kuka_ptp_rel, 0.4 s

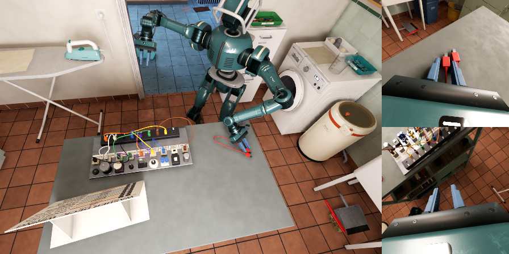R joints 118 71 -93 108 -83 78 16, 489 -309 287, 50 22 -84, 38 -92 -1, 28. L joints 96 49 -130 104 -130 99 146, 446 429 15, 13 81 -57, 99 -16 1, 26. Torso joints 387. Base. Camera 1093 413 968, -49 -29 -82, -59 81 6

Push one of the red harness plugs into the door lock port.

R: PTP_REL {A1 0.01, A2 -0.15, A3 0.00, A4 -0.05, A5 -0.02, A6 0.03, A7 0.08}
L: PTP_REL {A1 -0.28, A2 0.45, A3 -0.25, A4 -0.54, A5 -0.55, A6 -0.79, A7 -0.37}
